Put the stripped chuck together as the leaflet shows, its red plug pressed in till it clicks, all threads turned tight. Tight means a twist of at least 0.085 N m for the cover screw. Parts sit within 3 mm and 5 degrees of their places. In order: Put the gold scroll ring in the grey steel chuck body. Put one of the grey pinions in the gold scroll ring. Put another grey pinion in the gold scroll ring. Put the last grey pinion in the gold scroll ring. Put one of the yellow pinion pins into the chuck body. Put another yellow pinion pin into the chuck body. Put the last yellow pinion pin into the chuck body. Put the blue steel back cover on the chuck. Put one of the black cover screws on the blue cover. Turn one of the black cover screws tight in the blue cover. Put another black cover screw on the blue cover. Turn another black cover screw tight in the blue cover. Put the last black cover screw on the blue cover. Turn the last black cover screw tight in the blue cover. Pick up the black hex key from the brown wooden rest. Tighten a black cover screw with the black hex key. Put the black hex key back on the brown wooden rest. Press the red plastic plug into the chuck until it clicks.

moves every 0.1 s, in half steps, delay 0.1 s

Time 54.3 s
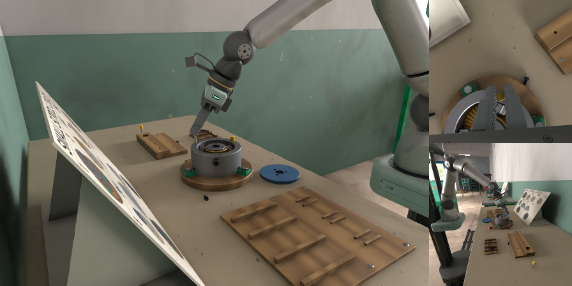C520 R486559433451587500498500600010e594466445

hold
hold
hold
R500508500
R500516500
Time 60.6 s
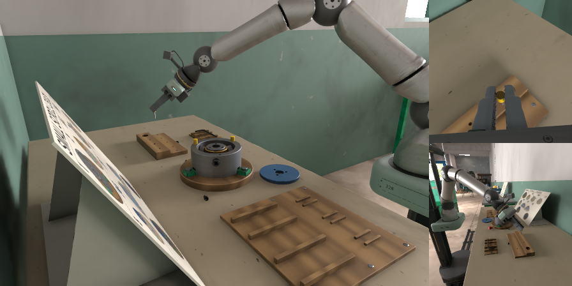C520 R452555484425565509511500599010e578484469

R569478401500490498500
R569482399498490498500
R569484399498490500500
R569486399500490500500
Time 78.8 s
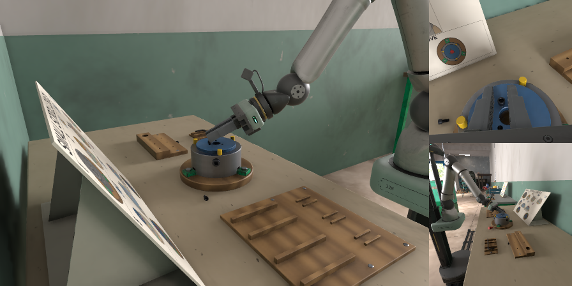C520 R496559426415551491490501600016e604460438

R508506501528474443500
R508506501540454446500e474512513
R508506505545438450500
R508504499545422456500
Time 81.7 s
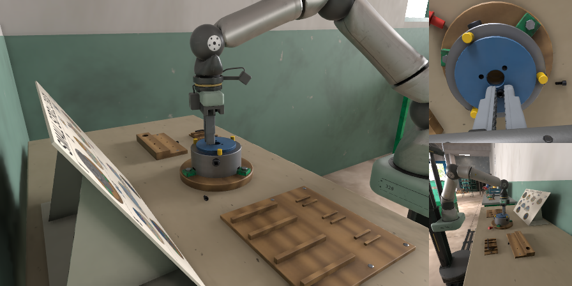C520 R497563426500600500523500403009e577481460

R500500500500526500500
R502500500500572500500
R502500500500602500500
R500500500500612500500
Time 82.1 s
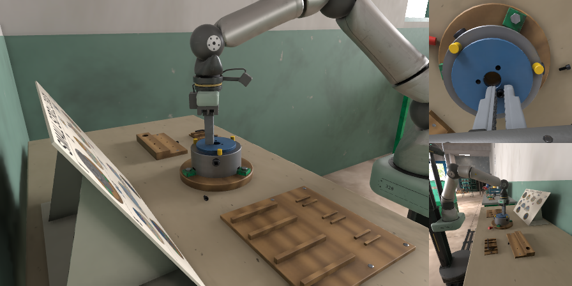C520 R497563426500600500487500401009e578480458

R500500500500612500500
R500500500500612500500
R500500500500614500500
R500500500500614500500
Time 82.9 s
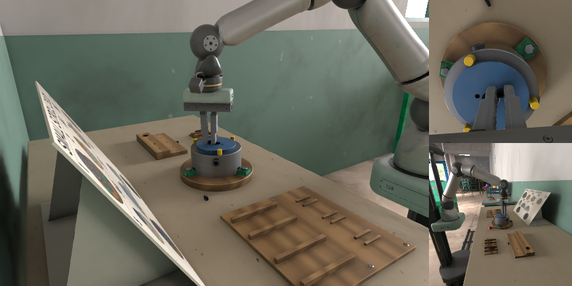C520 R497563426500600500404500528009e580475445

R500500500500612500500e504496480
R500500500500612500500
R500500500500614500500
R500500500500614500500
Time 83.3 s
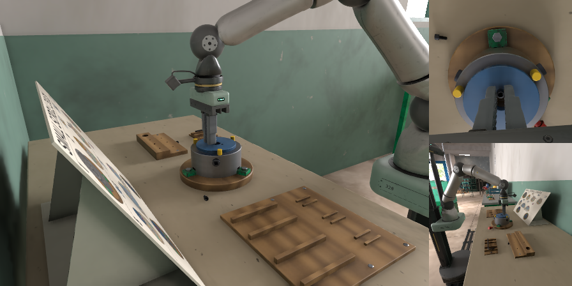C520 R497563426500600500449500586009e581474440

R500500500500612500500
R500500500500612500500
R500500500500612500500
R500500500500612500500
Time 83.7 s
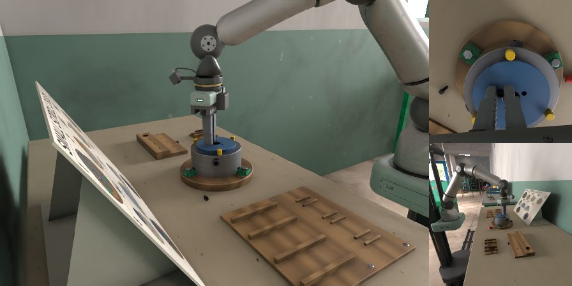C520 R497563426500600500543500590009e582474434

R500500500500614500500
R500500500500614500500
R500500500500612500500
R500500500500612500500
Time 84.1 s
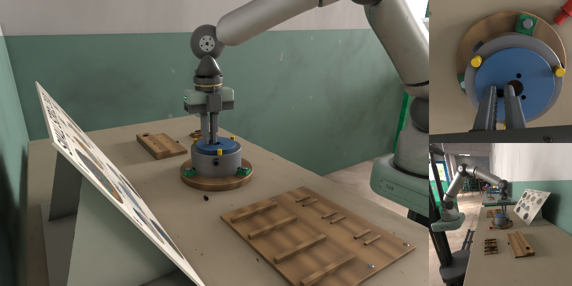C520 R497563426500600500593500536009e582474428

R500500500500614500500
R500500500500612500500e500504480
R500500500500612500500
R500500500500614500500
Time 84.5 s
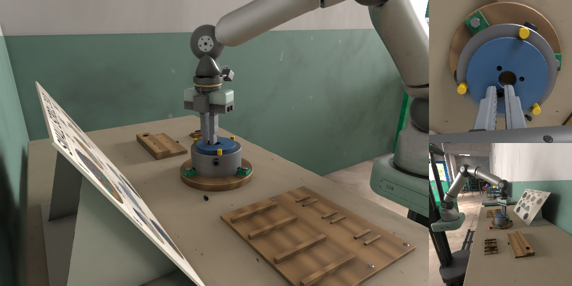C520 R497563426500600500582500443009e583475422

R500500500500614500500
R500500500500612500500
R500500500500586500500
R500500500500540500500
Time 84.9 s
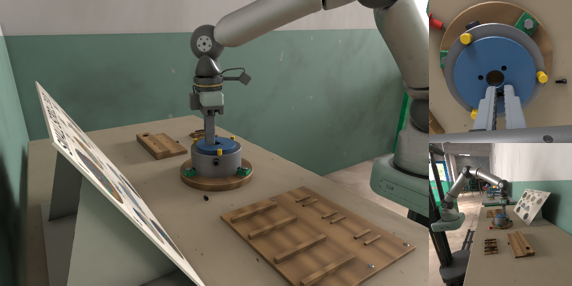C520 R497563426500600500513500401009e583477416

hold
hold
R500500500500500500510
R500500500500500500507
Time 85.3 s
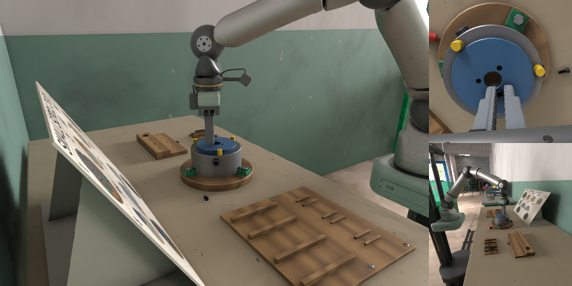C520 R497563426500600500503500400009e583477414

hold
hold
R500500500500492500500
R500500500500452500500
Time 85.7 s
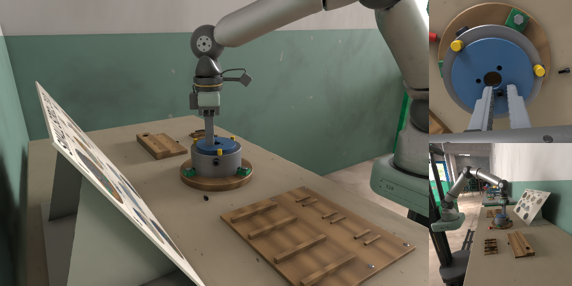C520 R497563426500600500504500400016e583477414

R502500500500410500500
R502500502500390500500
R500500500500386500500
R498500500500386500500
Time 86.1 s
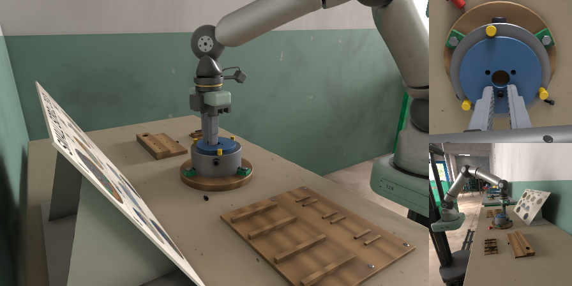C520 R497563426500600500565500424016e583476419

R500500500500386500500
R500500500500386500500
R500500500500388500500
R500500500500388500500
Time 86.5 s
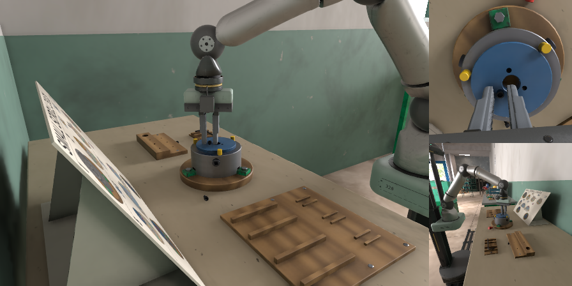C520 R497563426500600500600500501016e582475425

R500498500500386500500
R500500500500386500500
R500500500500388500500e497498532
R500500500500388500500
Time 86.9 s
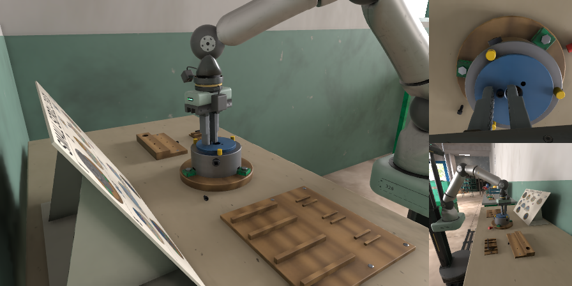C520 R497563426500600500564500577016e582474430

R500500500500386500500
R500502500500386500500
R500500500502386500500
R500500500502388500500
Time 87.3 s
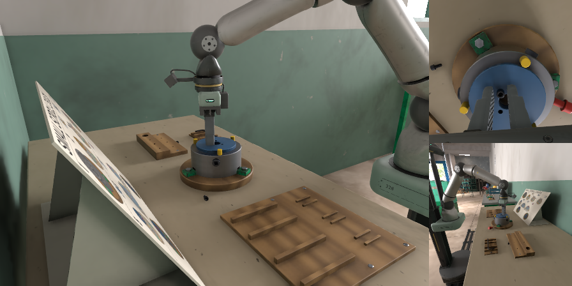C520 R497563426500600500482500598016e582474437

R500500500500388500500
R500500502500386500500
R500500500500386500500
R500500498500386498500
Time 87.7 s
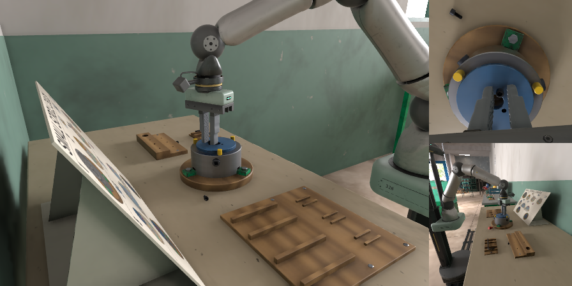C520 R497563426499600500413499550016e581474442

R500500500500386500500
R500500500500388500500e496508534
R500500500500388500500
R500500500500388500500
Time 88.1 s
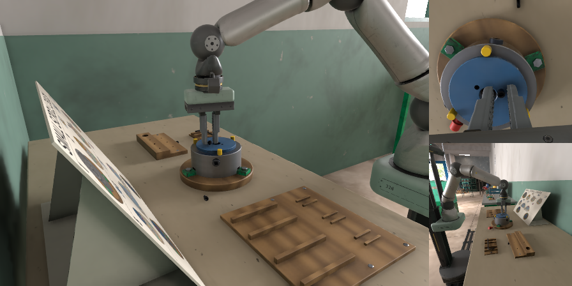C520 R497563426500600500406500466016e580476448

R500500500500386500500
R500502500500386500500
R500500500500386500500
R500500500500388500500
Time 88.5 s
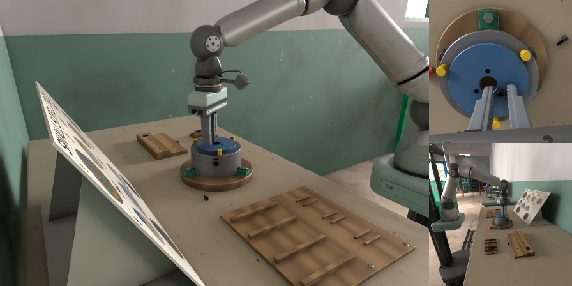C520 R497563426500600500456500410016e579478455

R500500500500396500500
R500500500500434500500
hold
hold
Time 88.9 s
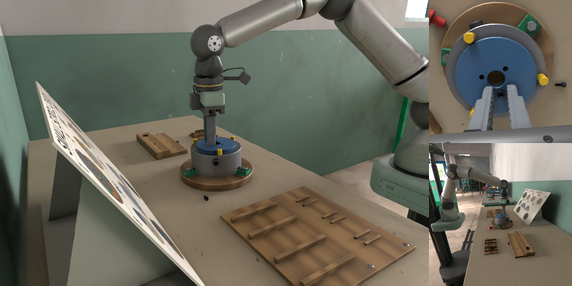C520 R497563426500600500526500403016e578481460

hold
R500500500500500500484
hold
hold
hold
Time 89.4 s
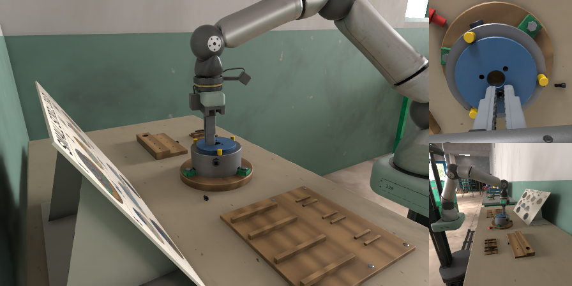C520 R497563426500600500526500404009e577481460

R500500500500508500500
R500500500500548500500
R500500500500592500500
R500500500500610500500
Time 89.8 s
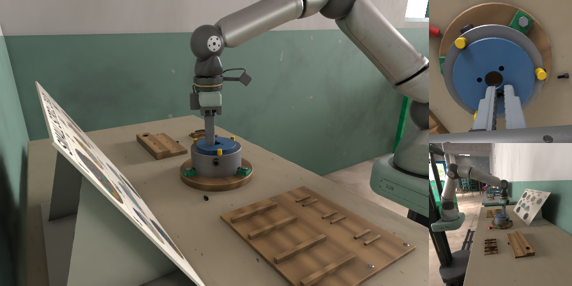C520 R497563426500600500501500400009e578480459

R500500500500614500500
R500500500500614500500
R500500500500614500500e504492478
R500500500500612500500
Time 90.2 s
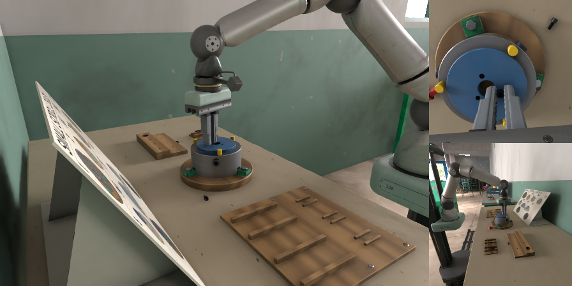C520 R497563426500600500432500427009e579477452

R500500502500612500500
R500500502500614500500
R500500502500614500500
R500500500502614500500
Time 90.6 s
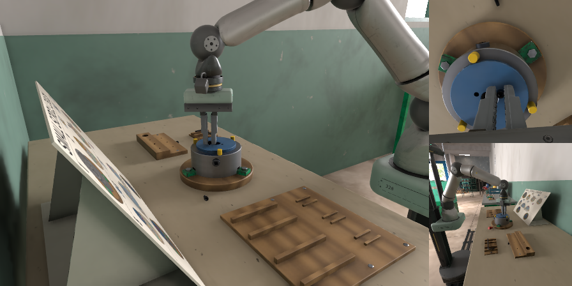C520 R497563426500600499401500516009e580475447

R502500500502614500500
R502500500500612500500
R502500500498614500500
R502500500500614500500
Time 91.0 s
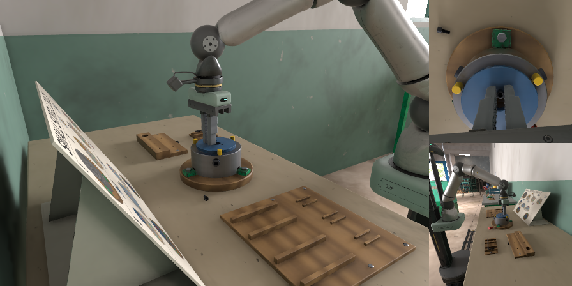C520 R497563426499600500448500586009e581474440

R502500500500614498500
R502500500500614498500
R502500500500612500500
R502500500500612500500
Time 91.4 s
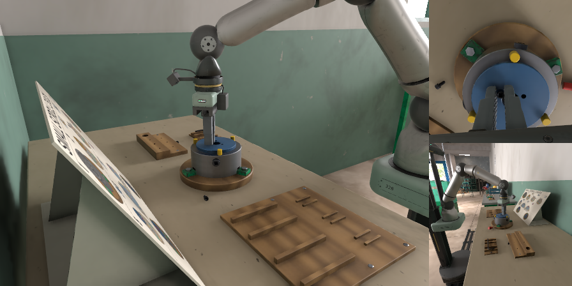C520 R497563426500600500533500594009e582474434

R502500500500614500500
R502500500500614500500e502502482
R502500500500614500500
R502500500498612500500
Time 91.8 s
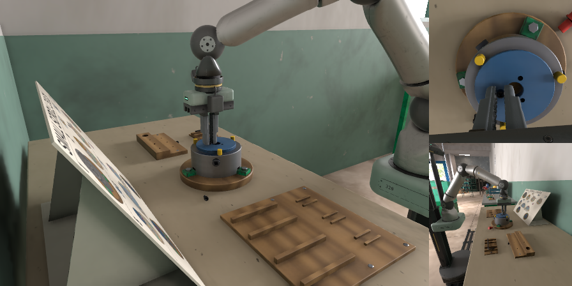C520 R497563426500600500593500536009e582474429

R500500500500612500500
R500500500500614500500
R500500500500614500500
R500500500500612500500
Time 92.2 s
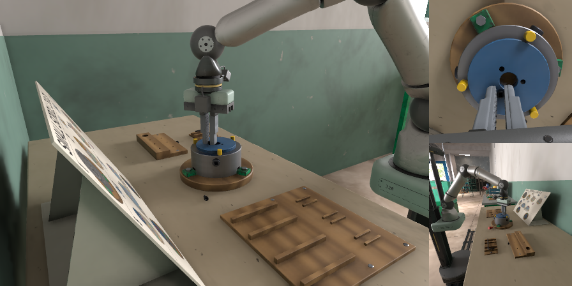C520 R497564426500600500587500452009e582475423

R500500500500612500500
R500500500500614500500
R500500500500606500500
R500500500500564500500
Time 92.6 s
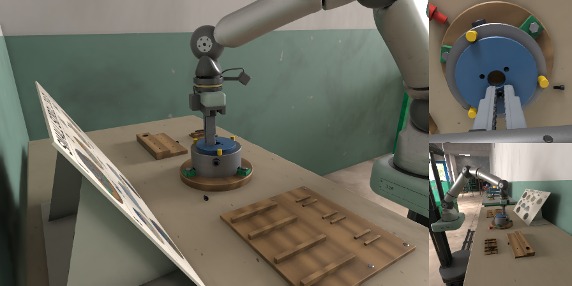C520 R497564426500600500520500402009e583477417

R500500500502522500500
hold
R500500500500500500500
R500500500500500500510
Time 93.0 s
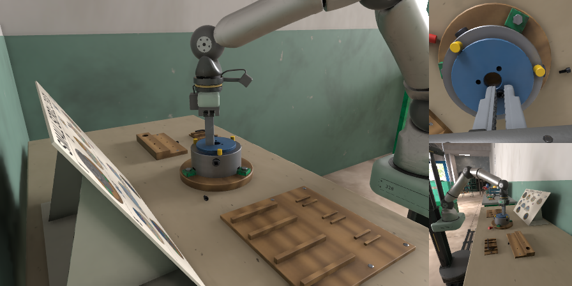C520 R497564426500600500501500400009e583478414

R500500500500500500507
hold
hold
R500500500500492500500
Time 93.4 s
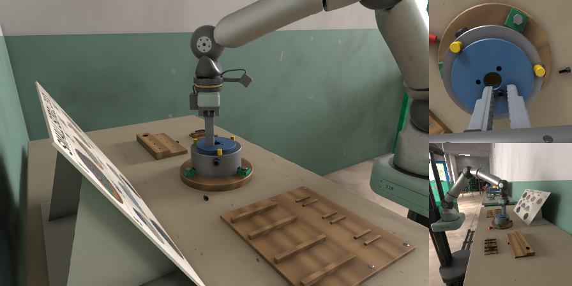C520 R497564426500600500501500400016e583478414

R500500500500452500500
R500500500500408500500
R500500500500390500500
R500500500500386500500
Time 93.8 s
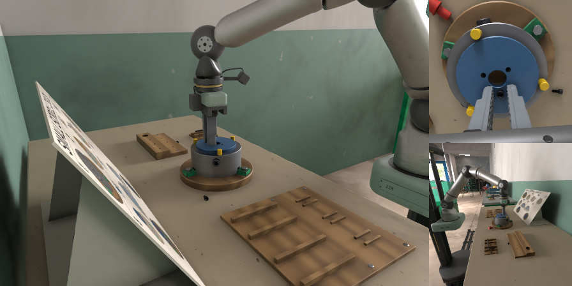C520 R497564426500600500547500412016e583477417

R500500500500386500500
R500500500500386500500
R500500500500386498500
R500500500500386498500
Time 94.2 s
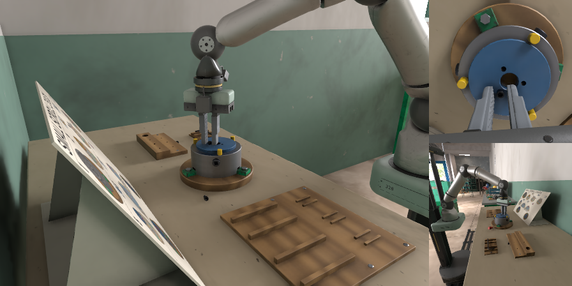C520 R497564426500600500598500479016e583475423

R500500500500388500500
R500498500500388500500e500494534
R500498500500386500500
R500500500500386500500
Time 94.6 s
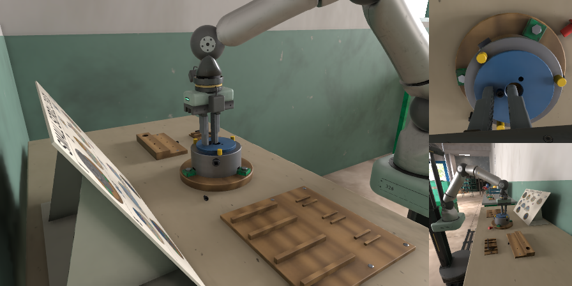C520 R497563426500600500579500561016e582474429

R500502500500388500500
R500500500500388500500
R500500500500386498500
R500500500500386498500
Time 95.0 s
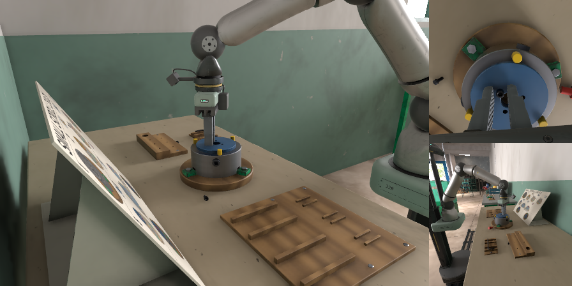C520 R497563426499600500504500600016e582474435

R500502500500386500500
R500500500500386500500
R500500500500386500500
R500500502500388500500
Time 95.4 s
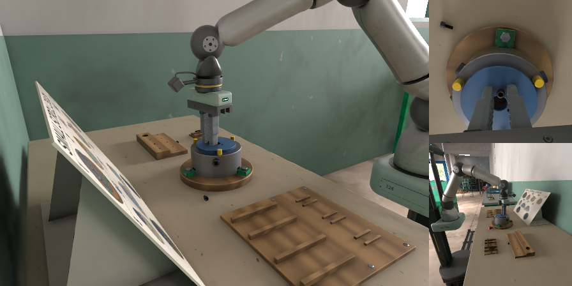C520 R497564426500600500426500567016e581474441

R500500500500388500500
R500500500500386500500
R500500500500386500500
R500500500500386500500
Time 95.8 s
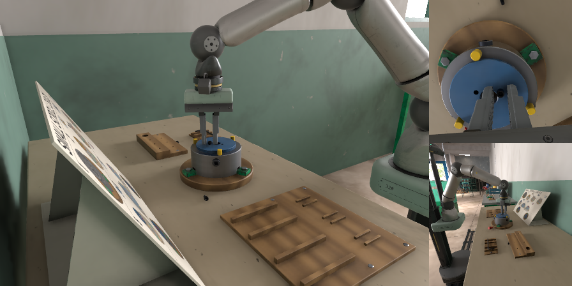C520 R497563426500600500401500487016e580475446

R500500498500386500500e495512534
R500500500500388500500
R500500502500388500500
R500500500500386500500
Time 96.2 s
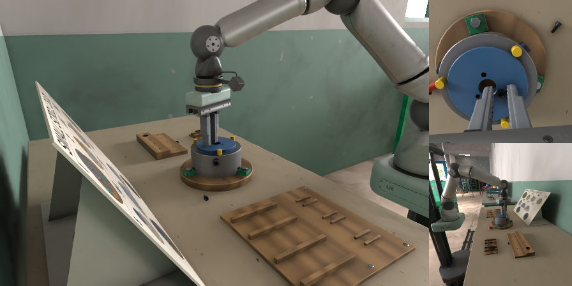C520 R497564426500600500446500416016e579478453

R500500500500386500500
R500502500500394500500
R500500500500436500500
R500500500500478500500
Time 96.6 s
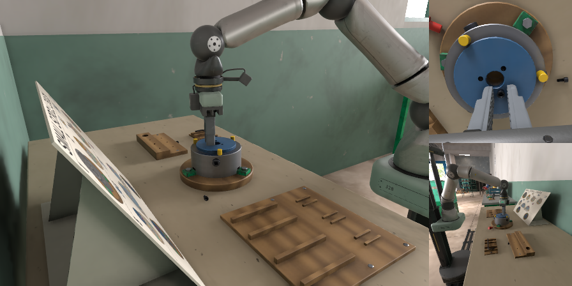C520 R497564426500600500522500403016e578481459

hold
hold
R500500500500502500484
hold
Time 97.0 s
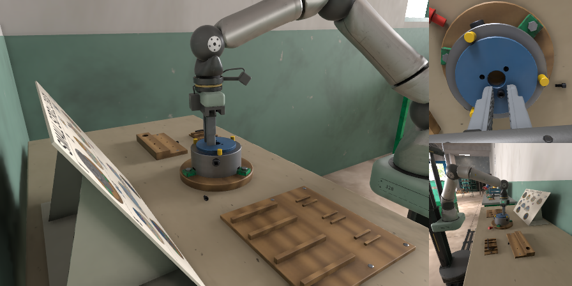C520 R497563426500600500526500404016e578481460

R500500500500500500500
R500500500
R500500500500508500500
R500500500500548500500
